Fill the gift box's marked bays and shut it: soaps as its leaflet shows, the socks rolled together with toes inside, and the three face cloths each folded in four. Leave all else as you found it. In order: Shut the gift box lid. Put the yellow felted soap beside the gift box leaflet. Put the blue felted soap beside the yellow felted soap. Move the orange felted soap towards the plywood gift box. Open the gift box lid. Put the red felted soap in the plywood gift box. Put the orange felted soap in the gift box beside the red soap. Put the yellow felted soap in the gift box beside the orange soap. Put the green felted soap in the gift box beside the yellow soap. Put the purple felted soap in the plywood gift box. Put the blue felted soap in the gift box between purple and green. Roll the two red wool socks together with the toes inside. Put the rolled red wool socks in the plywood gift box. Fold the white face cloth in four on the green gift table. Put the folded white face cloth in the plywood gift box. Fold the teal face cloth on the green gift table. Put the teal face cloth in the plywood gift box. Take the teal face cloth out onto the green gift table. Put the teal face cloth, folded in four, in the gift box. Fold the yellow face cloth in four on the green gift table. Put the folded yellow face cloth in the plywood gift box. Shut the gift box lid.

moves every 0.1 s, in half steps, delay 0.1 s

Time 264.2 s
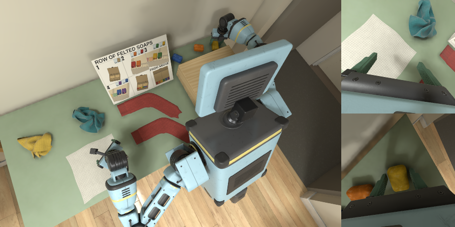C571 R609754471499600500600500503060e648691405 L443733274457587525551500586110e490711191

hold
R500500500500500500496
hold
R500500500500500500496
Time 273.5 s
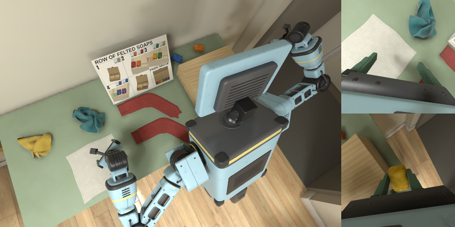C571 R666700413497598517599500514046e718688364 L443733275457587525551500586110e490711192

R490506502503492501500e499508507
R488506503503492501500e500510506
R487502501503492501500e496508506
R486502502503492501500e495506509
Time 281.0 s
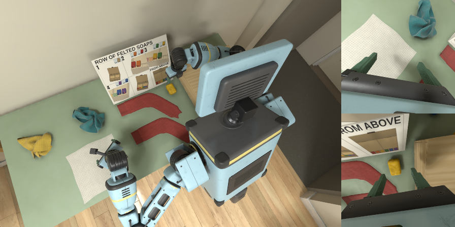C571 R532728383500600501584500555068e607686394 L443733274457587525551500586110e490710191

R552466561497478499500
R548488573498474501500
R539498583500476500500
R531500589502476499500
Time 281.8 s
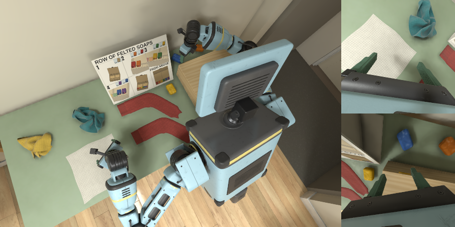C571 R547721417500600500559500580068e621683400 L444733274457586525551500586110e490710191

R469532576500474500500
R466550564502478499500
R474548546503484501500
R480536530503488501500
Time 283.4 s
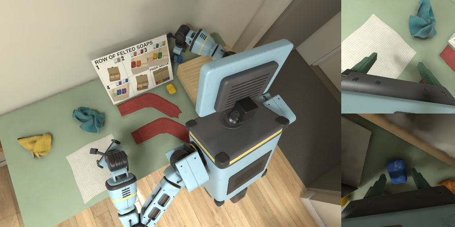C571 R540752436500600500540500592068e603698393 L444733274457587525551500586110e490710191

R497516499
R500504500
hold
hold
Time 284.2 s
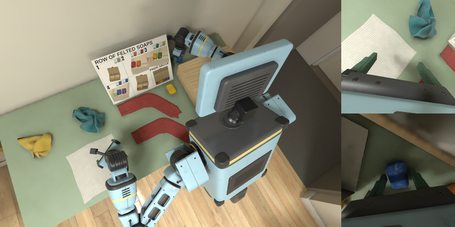C571 R539755436500600500540500592064e603699393 L443733274457587525551500586110e490710191

R500500500500500500496
hold
R500500500500500500496
hold
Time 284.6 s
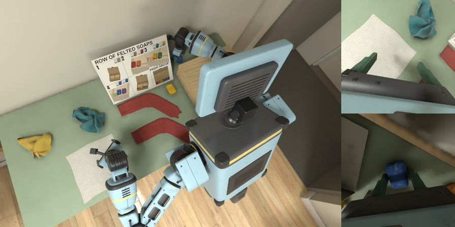C571 R539755436500600500540500592052e603699393 L443733274457587525551500586110e490710191

R500500500500500500496
hold
R500500500500500500496
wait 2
R500500500500500500496
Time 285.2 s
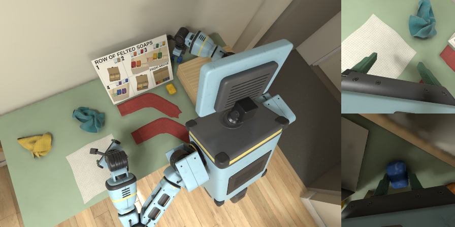C571 R539755436500600500540500592046e603699393 L443733274457587525551500586110e490710191

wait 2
R500474500
R500446500
R500418500
R501406497500502500500
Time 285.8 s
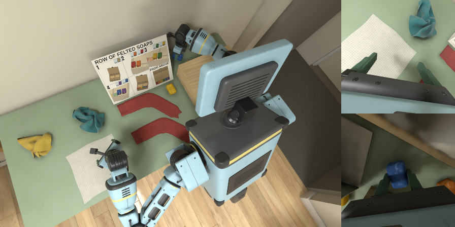C571 R540747436500600500540500592046e604696393 L443733275457587525551500586110e490710191

R506400489500508500500
R515406474500514500500
R525424457498520501500e557460526
R532444441498522501500
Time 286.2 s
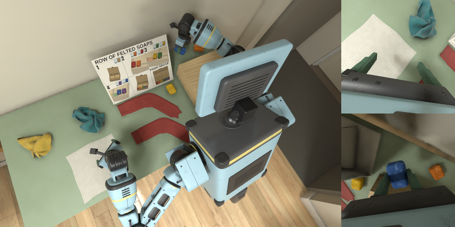C571 R542726432500600501547499588046e607686394 L443733274457587525551500586110e490710191

R530466422497524499500
R521484406497526499500
R512494399499524498500
R507496397497522499500e519494505
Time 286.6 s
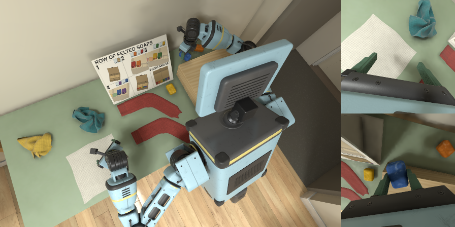C571 R547719414500600501562500578046e620683399 L444733274457587525551500586110e490710191

R502498397497522499500
R500500398498522501500
R495502396498520501500
R493502396499520498500
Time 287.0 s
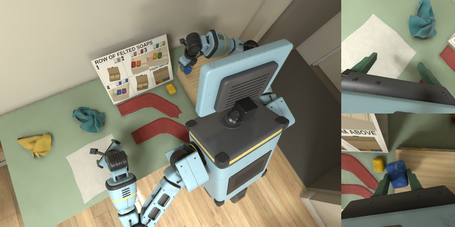C571 R547719394500600501573500568046e622682400 L443733274457587525551500586110e490710191

R488510399499520498500
R483520403498518501500e461498484
R482534410498518501500e463504485
R484548420500518500500
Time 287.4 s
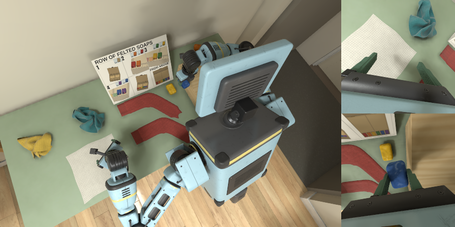C571 R544722370500600500583500555046e616681398 L443733274457587525551500586110e490710191

R489570448500512500500
R495590478
R500600494498502501500
R502598499e502550504
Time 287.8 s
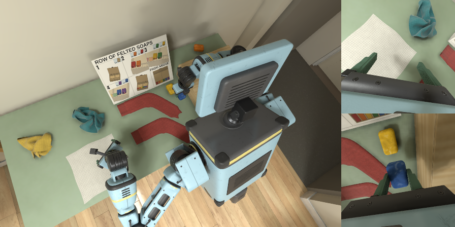C571 R541739360500600500587500549046e610688396 L443733274457587525551500586110e490710191

R502578499e503536503
R500554500
R500526500
R500508500
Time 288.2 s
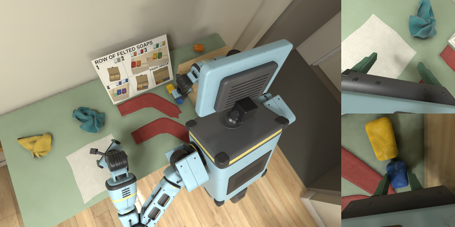C571 R541755360500600500587500548046e610697396 L443733274457587525551500586110e490710191

hold
hold
R501500502500500500520
hold
R500500500
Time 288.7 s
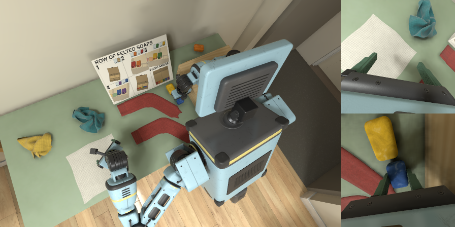C571 R541755360500600500587500549050e610698396 L443733274457587525551500586110e490710191

hold
hold
hold
R500474500
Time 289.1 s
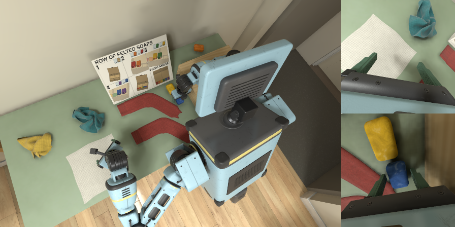C571 R541755360500600500587500548066e610698396 L443733274457587525551500586110e490710191

R500446500
R501422502
R505410507500502500500
R510406520500506500500e517446504
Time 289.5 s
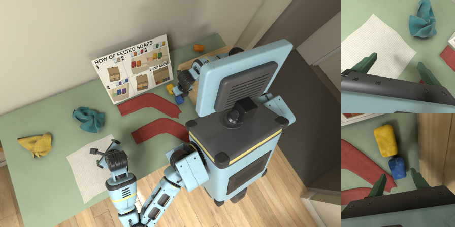C571 R542742361500600500588500548066e610693396 L443733274457587525551500586110e490710191

R518412533499508498500e527446508
R528426551500510500500
R534444566500512500500
R540468579502514499500
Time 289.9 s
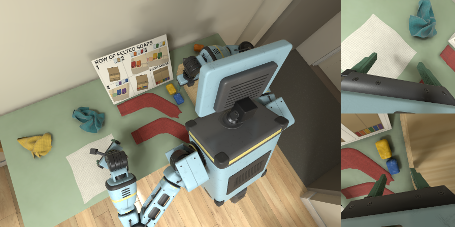C571 R547724369499600500591501542066e616682398 L443733274457587526551500586110e490711191

R541492587504516500500
R539502592504516500500
R538502595504516500500
R537502593504514500500
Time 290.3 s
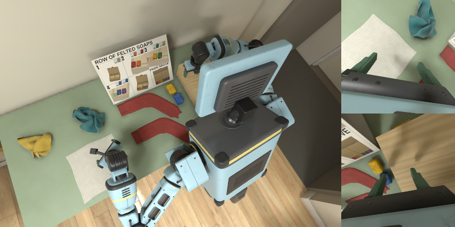C571 R556721389499600502595500531066e629682402 L444733274457587526551500586110e490711191

R534500592504512500500e544500507
R533500595505512502500e539498505
R533500595505512502500e538498503
R533502595504514500500
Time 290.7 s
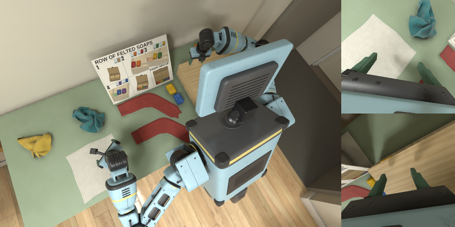C571 R563721407499600505597500523066e639683403 L443733274457587525551500586110e490710191

R531498595504514500500
R531500595506512500500
R529502594506512500500
R527508595505514502500
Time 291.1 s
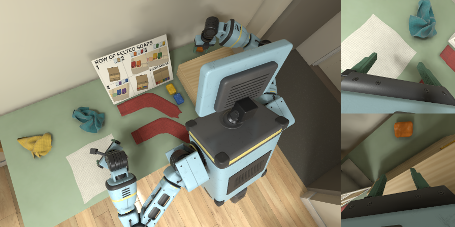C571 R571721428499600508599500513066e644683404 L443733274457587525551500586110e490711191

R526518593505514502500
R522536588506512500500
R517550577506510500500e484516503
R511546558504508500500e485512500
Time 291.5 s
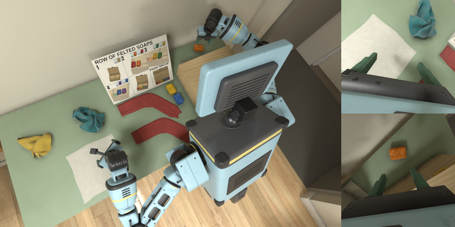C571 R578727450500599512600500502066e643686404 L444733274457587525551500586110e490711191

R506530541504506500500 Le503496497
R502514521
hold
R498494501
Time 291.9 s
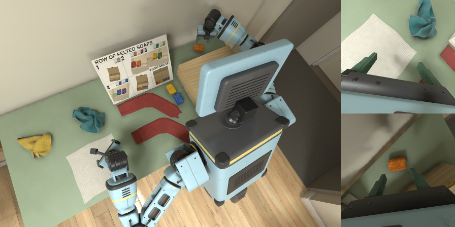C571 R580733458500599514600500498066e640689404 L444733274457587525551500586110e491710191

hold
R499504498500500500526
R498514501
R500526504
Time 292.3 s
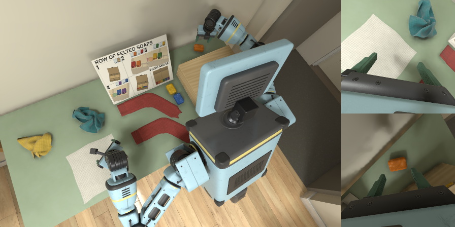C571 R579733458500599514600500498077e641689404 L443733274457587525551500586110e490710191

R500538504
R498546505500502500500
R500550506e494518502
R499550507e499516498
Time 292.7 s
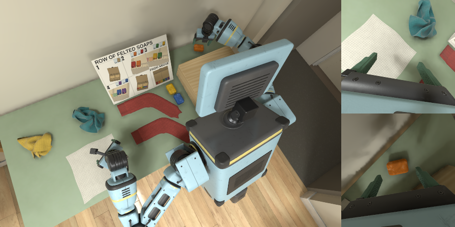C571 R579742459501599514600500497092e640693404 L444733274457587525551500586110e490710191

R500548506
R500546504
R500538504500502500500
R500526504
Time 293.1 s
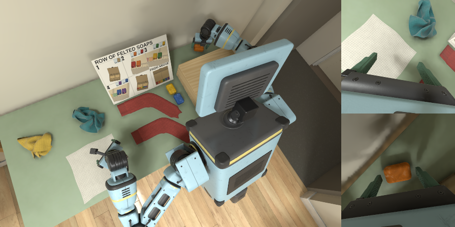C571 R579753460501599514600500497092e639697404 L443733274457587525551500586110e490710191

R499512503
hold
hold
R500500500500500500496
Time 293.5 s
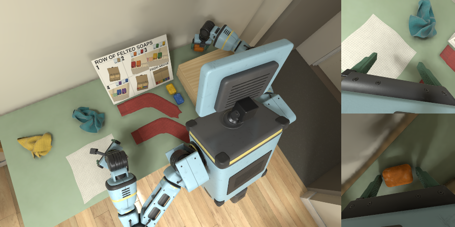C571 R579755461501599514600500496092e638699404 L444733274457587525551500586110e490710191

hold
R500500500500500500496
hold
R500500500500500500496
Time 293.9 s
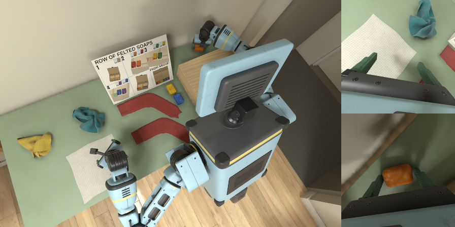C571 R579755461501599514600500496084e638699404 L443733274457587525551500586110e490710191

hold
R500500500500500500496
hold
R500500500500500500496
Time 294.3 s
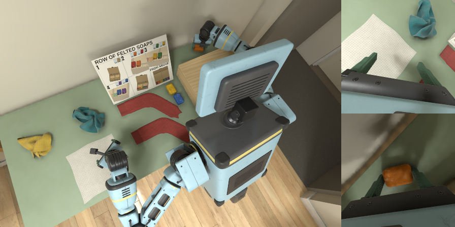C571 R579755461501599514600500496076e638699404 L443733274457587525551500586110e490710191

hold
R500500500500500500496
hold
hold
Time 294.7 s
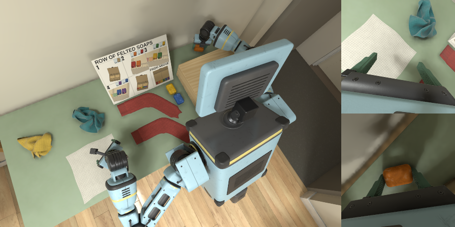C571 R579755461501599514600500496070e638699404 L443733274457587525551500586110e490710191

R500500500500500500496
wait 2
R500476500500500500496
R500450500
R501424497
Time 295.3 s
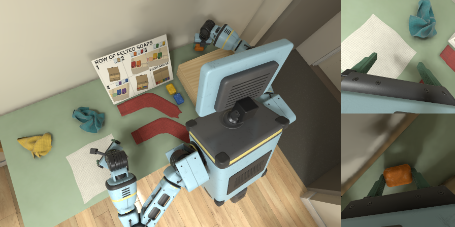C571 R579752461501599514600500496068e638698404 L443733275457587525551500586110e490710191

R504412494
R510406492e511454500
R516410487498500501500e515454500
R525416477e534456499
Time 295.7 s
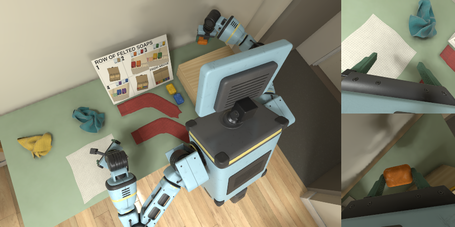C571 R581733459501599514600500497068e640690404 L444733274457587525551500586110e490711191

R535424466
R552456454
R563482443
R569494438
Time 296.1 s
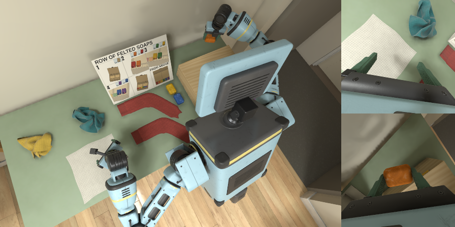C571 R588720452500599514600500497068e651683404 L443733274457587525551500586110e490710191

R569498438
R571498436e587506481
R571500436e583504476
R569500438e579502471
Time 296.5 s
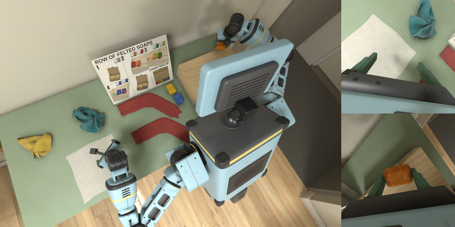C571 R603719438500599515600500497068e671684400 L443733274457587526551500586110e491710191

R569502438
R571498437
R568498441
R554500453
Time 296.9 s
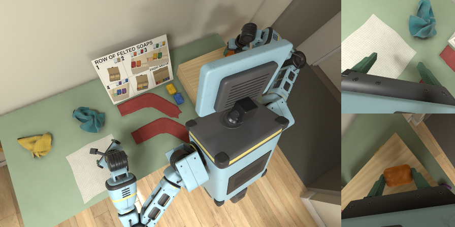C571 R618719424500599515600500497068e689686393 L443733274457587526551500586110e490711191

R537500469
R517500484
hold
R500500500
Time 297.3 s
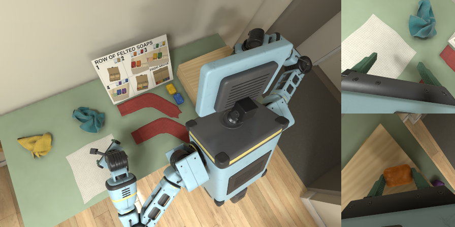C571 R627719416500599514600500497068e697687387 L444733274457587525551500586110e490711191

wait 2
B498503500
B494508500
B490513500
R498496496500500500500 B486518500
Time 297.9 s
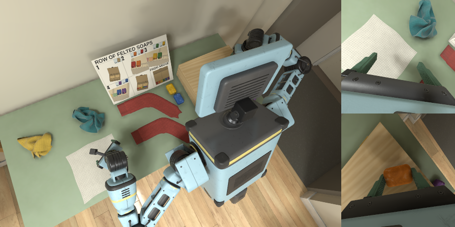C571 R627719415500599514600500497068e696687385 L443732273457587525551500586110e490711190

R499498498 B483523500
B481527500
B478530500
B476533500
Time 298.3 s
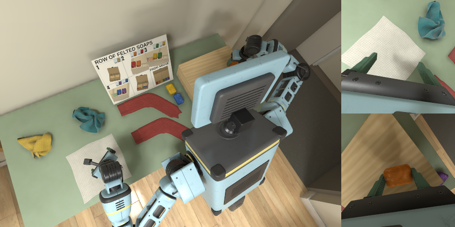C571 R622719404500599514600500497068e692688374 L438733262457587525551500586110e485711179

B475535500
B474535500
B474535500
B475534500
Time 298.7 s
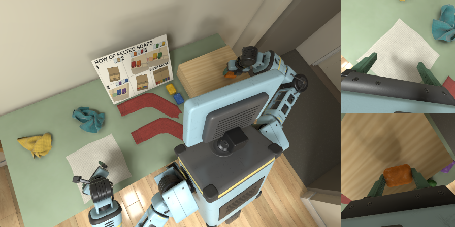C571 R613719387500599514600500497068e684688357 L430733245457587525551500586110e477711162

B476533500
B477530500
B480527500
B483523500
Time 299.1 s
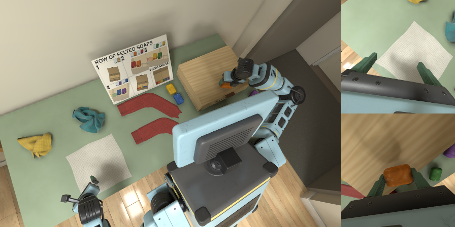C571 R606719370500599514600500497068e676688341 L422733228457587526551500586110e469711145

B486519500
B490514500
B494508500
hold
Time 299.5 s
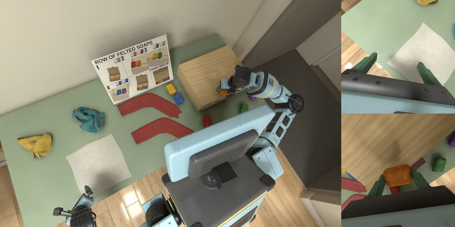C571 R602719360500599514600500497068e672688331 L418733218457587526551500586110e465711135

hold
hold
hold
hold
